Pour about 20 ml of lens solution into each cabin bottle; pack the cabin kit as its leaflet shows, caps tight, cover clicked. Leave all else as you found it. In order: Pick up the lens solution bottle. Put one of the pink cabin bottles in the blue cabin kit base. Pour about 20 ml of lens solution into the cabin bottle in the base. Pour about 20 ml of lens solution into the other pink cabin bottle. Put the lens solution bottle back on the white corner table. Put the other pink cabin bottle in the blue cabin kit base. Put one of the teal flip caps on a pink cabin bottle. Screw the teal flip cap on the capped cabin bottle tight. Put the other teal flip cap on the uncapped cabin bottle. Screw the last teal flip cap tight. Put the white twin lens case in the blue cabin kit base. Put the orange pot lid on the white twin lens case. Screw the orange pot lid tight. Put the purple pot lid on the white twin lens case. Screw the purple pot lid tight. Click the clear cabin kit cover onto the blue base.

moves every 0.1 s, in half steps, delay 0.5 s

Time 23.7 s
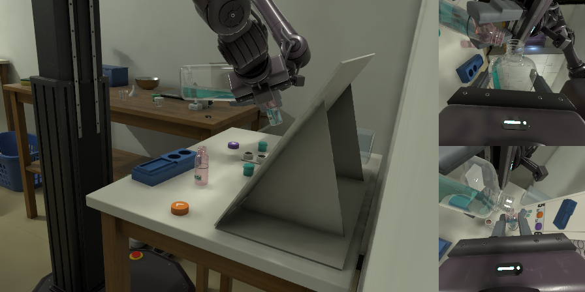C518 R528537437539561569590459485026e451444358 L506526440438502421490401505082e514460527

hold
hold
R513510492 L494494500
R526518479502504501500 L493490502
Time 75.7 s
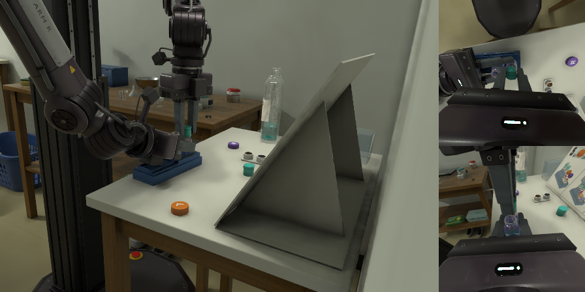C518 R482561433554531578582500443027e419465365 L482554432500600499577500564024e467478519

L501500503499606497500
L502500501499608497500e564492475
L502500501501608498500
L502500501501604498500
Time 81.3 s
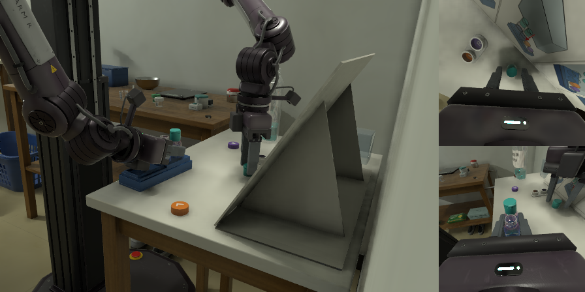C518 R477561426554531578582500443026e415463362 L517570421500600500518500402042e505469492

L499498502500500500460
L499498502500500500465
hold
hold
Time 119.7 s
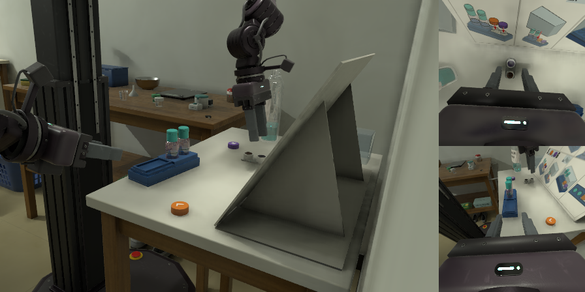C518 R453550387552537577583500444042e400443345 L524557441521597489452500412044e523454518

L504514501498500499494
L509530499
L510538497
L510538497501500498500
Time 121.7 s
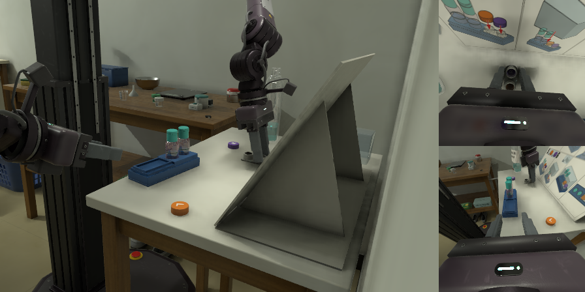C518 R453550387552537577583500444042e400443345 L527569439522597489452500412024e521458512

L497456501498506499500
L489438494500528500500
L476434483500552500500
L454456463500574500500
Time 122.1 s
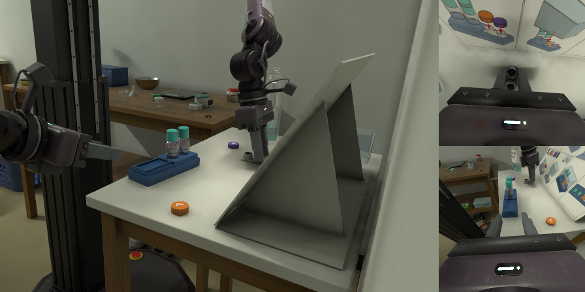C518 R453550387552537577583500444042e400443345 L527569439522597489452500412023e521458512

L430488446500586500500
L418506438500590500500
L418510438500592500500
L417508440500592500500
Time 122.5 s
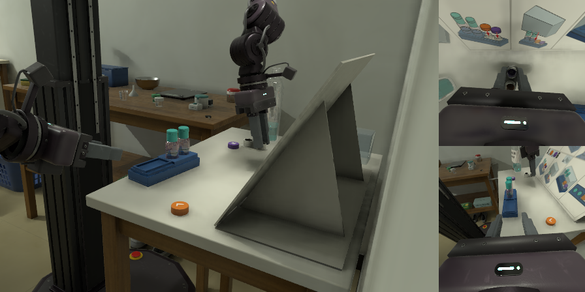C518 R453550387552537577583500444042e400443345 L525559438520597485440500420023e524454516

L418504444500588500500
L427498449500580500500
L438494459500568500500
L459494473500546500500
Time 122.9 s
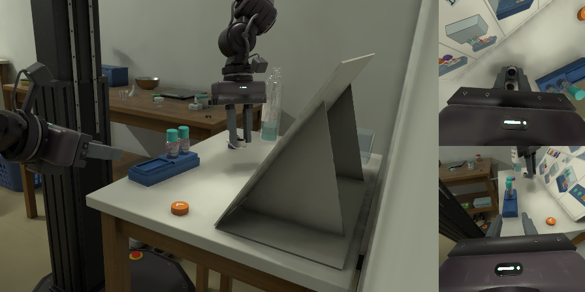C518 R453550387552537577583500444042e400443345 L507557424505597476401501483023e528451504

L477496486500526500500
L487498495500514500500
L494498500500506500500
hold
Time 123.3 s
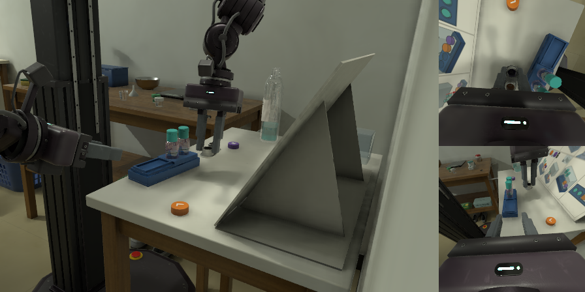C518 R453550387552537577583500444042e400443345 L491557412490597478410501544023e526449486

hold
R499498502
hold
hold
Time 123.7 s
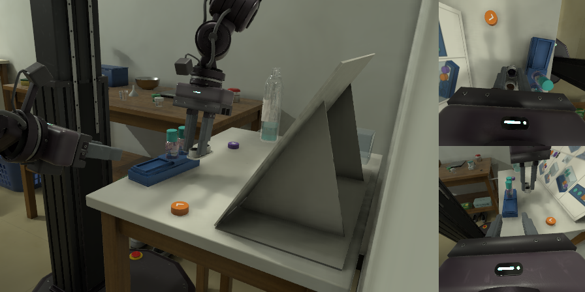C518 R453550387552537577583500444042e400443345 L488557410487597479417501555023e525448482

hold
hold
L483488494
L465480484500502500500
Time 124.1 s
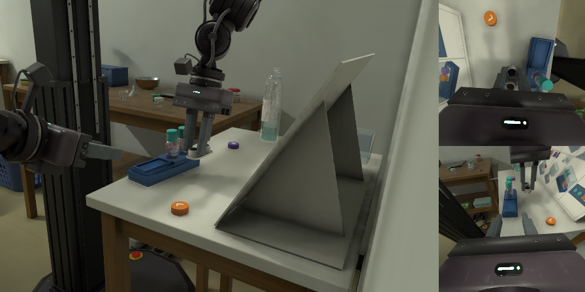C518 R453550387552537577583500444042e400443345 L487557410487597480417501556023e525448481

L450478472
L441482469500502500500
L433490479500502500500
L434500496500502500500
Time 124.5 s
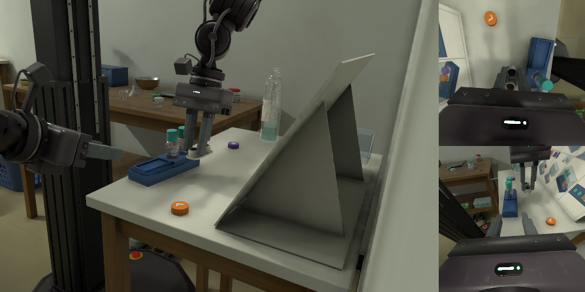C518 R453550387552537577583500444042e400443345 L487557410487597480417501555023e525448481

L444518516
L458532530498502499500
L476534526
L492526512
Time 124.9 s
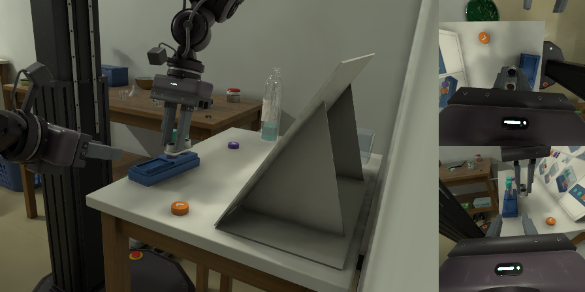C518 R453550387552537577583500444042e400443345 L474553403487597480418500557023e520450474

L497514503
L499504502
hold
hold
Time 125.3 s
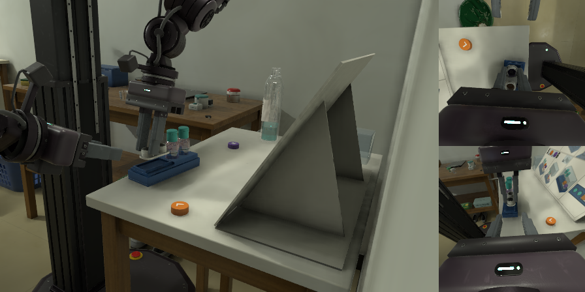C518 R453550387552537577583500444042e400443345 L464558407487597480418501558023e516453473

L501500504500502500500
L501504504502502501500
L499506504
L497508501
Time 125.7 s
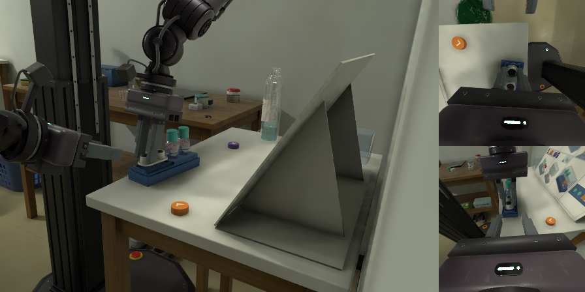C518 R453550387552537577583500444042e400443345 L464561407487597480418501558023e514455473

L499510502
L499508504
L499504502
hold
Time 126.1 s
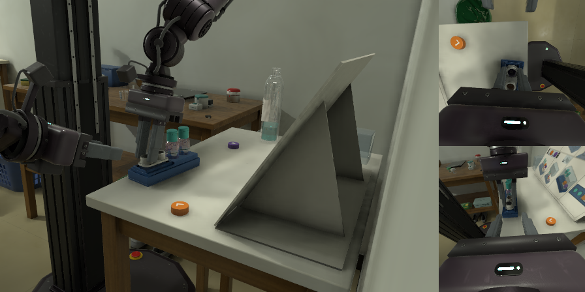C518 R453550387552537577583500444042e400443345 L464561408486597481419500559023e514455473

hold
hold
hold
hold
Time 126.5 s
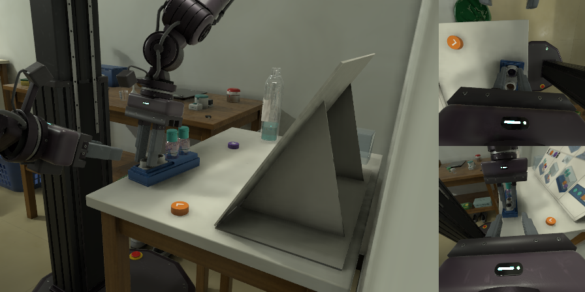C518 R453550387552537577583500444042e400443345 L464563408486597481419500559023e513456473

hold
hold
hold
hold
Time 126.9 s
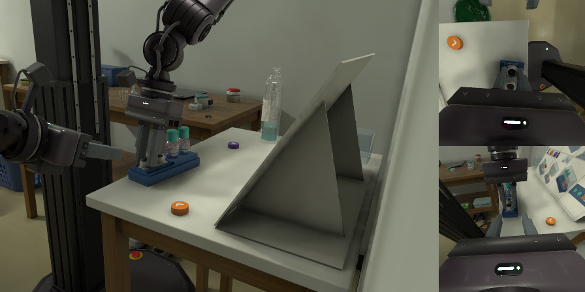C518 R453550387552537577583500444042e400443345 L464563408486597481419500559023e513456473

hold
hold
hold
hold
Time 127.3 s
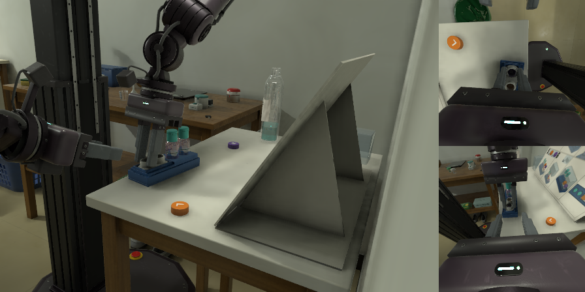C518 R453550387552537577583500444042e400443345 L464563408486597481419500559023e513456473

hold
hold
hold
hold
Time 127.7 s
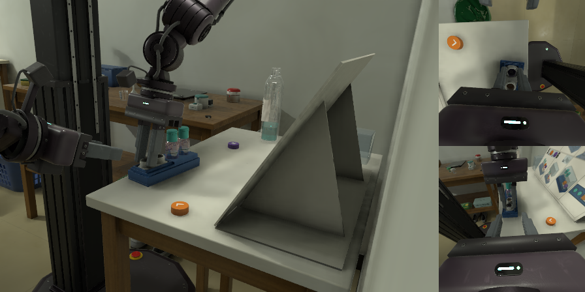C518 R453550387552537577583500444042e400443345 L464563407486597481419500559023e513456473

hold
hold
hold
hold
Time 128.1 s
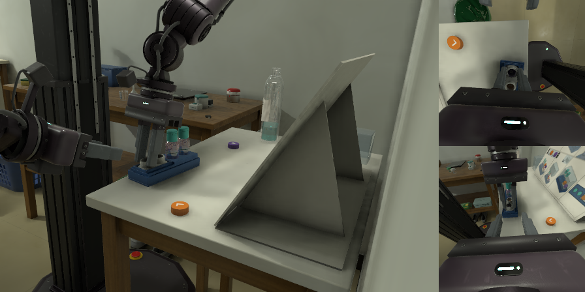C518 R453550387552537577583500444042e400443345 L464563407486597481419500559023e513456473

hold
hold
hold
hold
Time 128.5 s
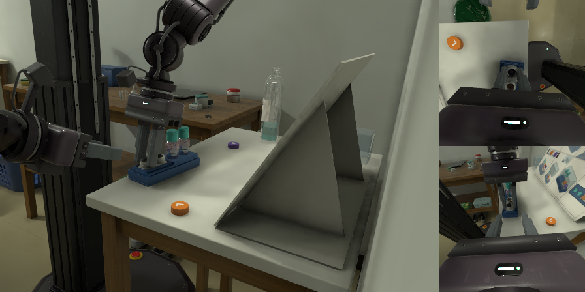C518 R453550387552537577583500444042e400443345 L464563407486597481419500559023e513456473

hold
hold
hold
hold
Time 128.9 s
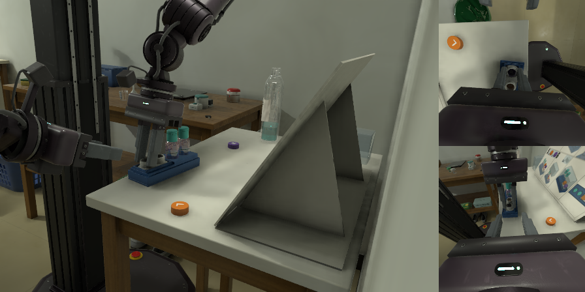C518 R453550387552537577583500444042e400443345 L464563407486597481419500559023e513456473

hold
hold
hold
hold
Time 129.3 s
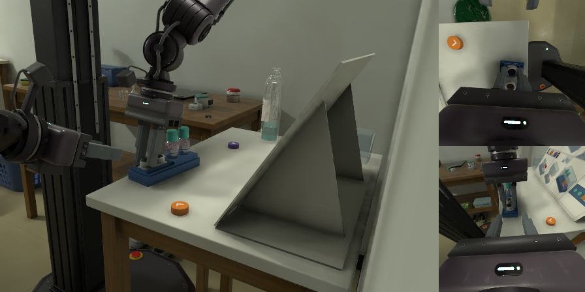C518 R453550387552537577583500444042e400443345 L464563407486597481419500559023e513456473

hold
hold
hold
hold
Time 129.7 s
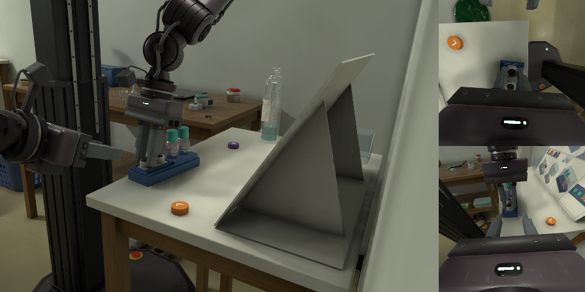C518 R453550387552537577583500444042e400443345 L464563407486597481419500559023e513456473

hold
hold
hold
hold
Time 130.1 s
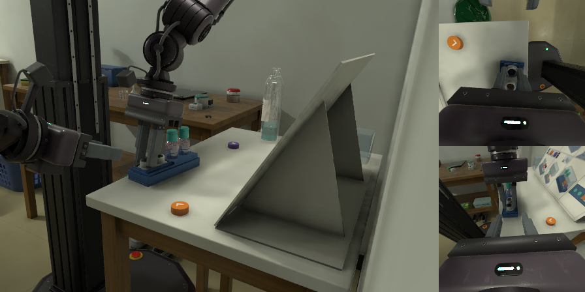C518 R453550387552537577583500444042e400443345 L464563407486597481419500559023e513456473

hold
hold
hold
hold
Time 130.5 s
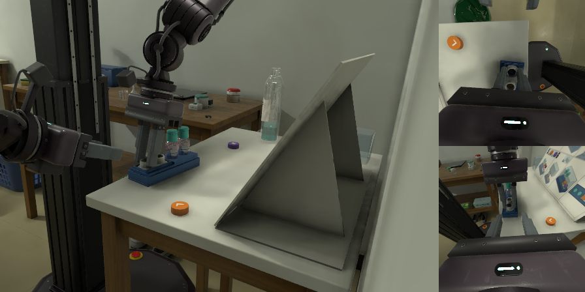C518 R453550387552537577583500444042e400443345 L464563407486597481419500559023e513456473

hold
hold
hold
hold
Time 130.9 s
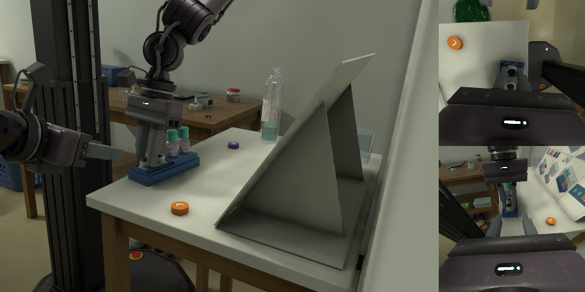C518 R453550387552537577583500444042e400443345 L464563407486597481419500559023e513456473

hold
hold
hold
hold
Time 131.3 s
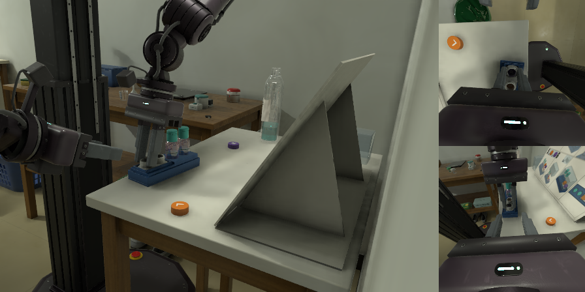C518 R453550387552537577583500444042e400443345 L464563407486597481419500559023e513456473

hold
hold
hold
hold
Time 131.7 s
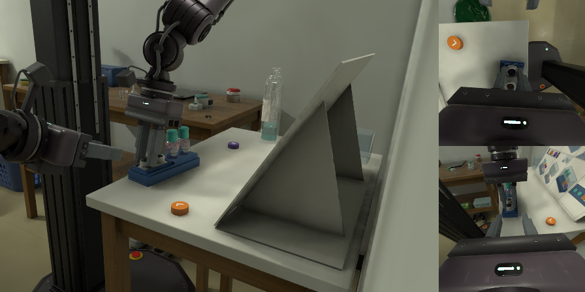C518 R453550387552537577583500444042e400443345 L464563407486597481419500559023e513456473

hold
hold
hold
hold
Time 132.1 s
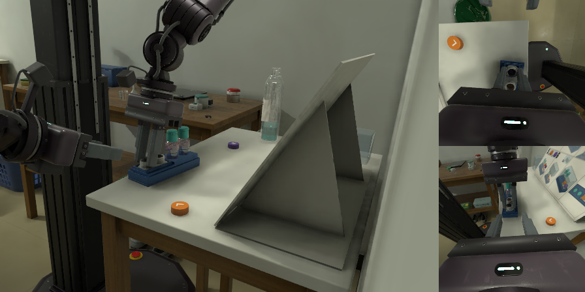C518 R453550387552537577583500444042e400443345 L464563407486597481419500559023e513456473

hold
hold
hold
hold
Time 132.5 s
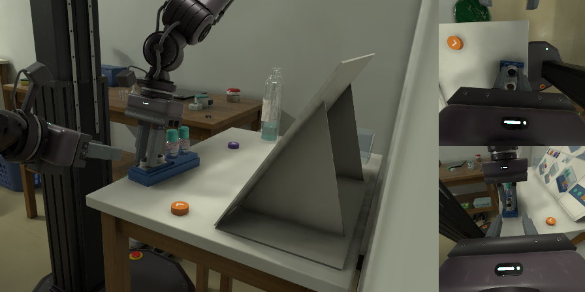C518 R453550387552537577583500444042e400443345 L464563407486597480419500559023e513456473

hold
hold
hold
hold
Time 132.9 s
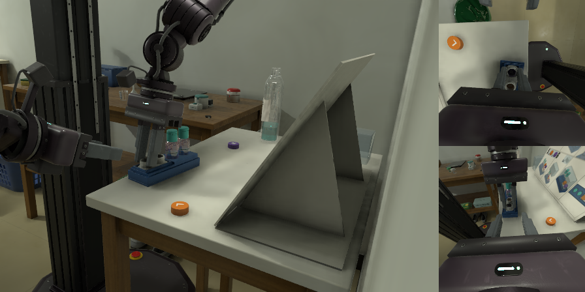C518 R453550387552537577583500444042e400443345 L464563407486597480419500559023e513456473

hold
hold
hold
hold
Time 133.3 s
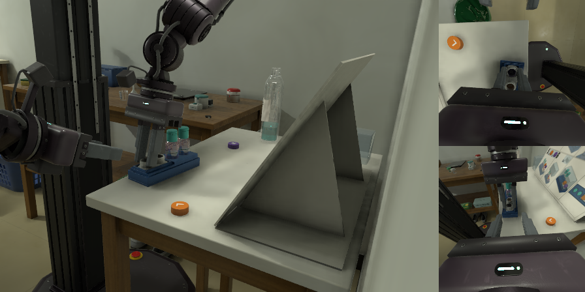C518 R453550387552537577583500444042e400443345 L464563407486597480419500559023e513456473

hold
hold
hold
hold
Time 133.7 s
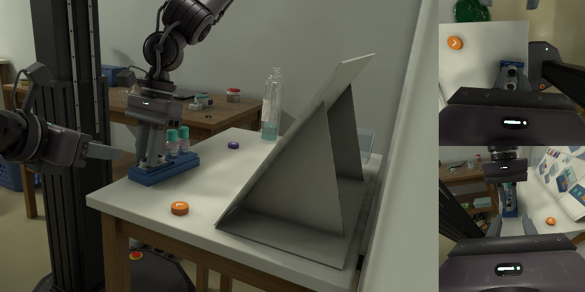C518 R453550387552537577583500444042e400443345 L464563407486597480419500559023e513456473

hold
hold
hold
hold
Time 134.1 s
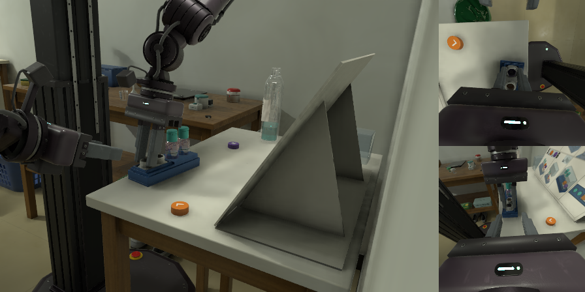C518 R453550387552537577583500444042e400443345 L464563407486597480419500559023e513456473

hold
R514500496490500509509 L501500504500500500511
R534502488476502521500
R556508479458506536500
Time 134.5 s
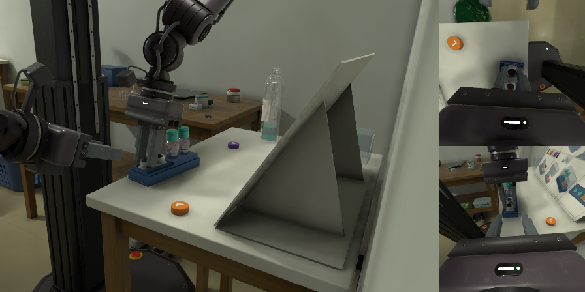C518 R453550387552537577583500444042e400443345 L464563407486597480419500559023e513456473

R568516475444508551500
R575518473436508556500
R579516474431510559500e609474496 L499500502
R576510476428512555500e634500517
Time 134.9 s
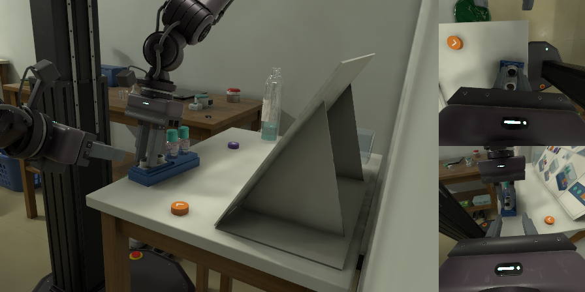C518 R457550386550547573582501443042e402438342 L464563408486597480419500558023e513456473

R569506484432512549500e642520541
R551510494450510535500e621532553
R527522501473506516500
R504528506490502505500 L497486501
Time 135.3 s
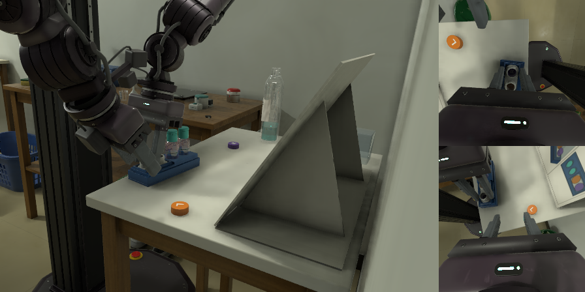C518 R473554379525589537576506435051e418429337 L464563408486597481419500558034e513456473

L497468501
L505448510497500501500
L515430524492500506500
L529430538480500514514
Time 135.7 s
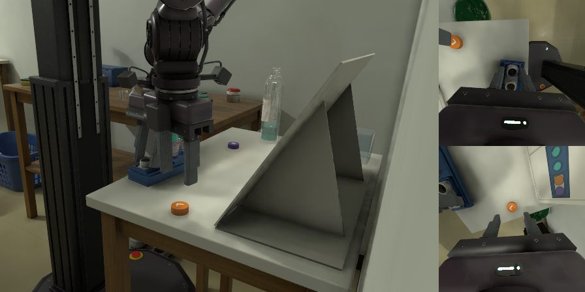C518 R485558377501600501571500429051e441434346 L464563408486597481419500559034e513456473

L541440552467502527500
L549454561458502534500
L554466563454500535500
L554484565453500532500
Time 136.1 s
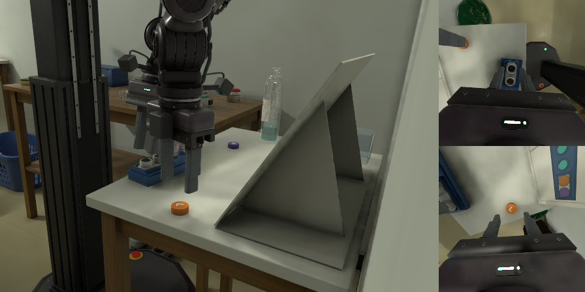C518 R484560376501600500571500429051e442435347 L465555409485597479419500559034e517453474

L550504568459502528500
L546528569470502519500
L535550563484500509500
L518552544
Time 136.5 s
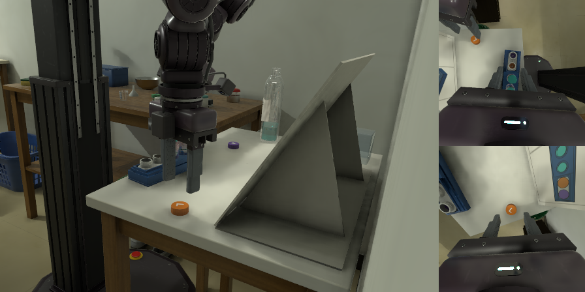C518 R485560377500600500571500429051e442435347 L476542422464580453419498559048e533443508

L500538513
L492522493
L492510493
hold
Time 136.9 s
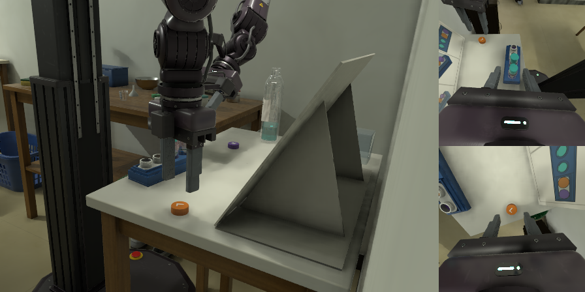C518 R484559377501600500571500429051e442435347 L486547436453562437420500560048e530443524

L497500501
hold
hold
hold
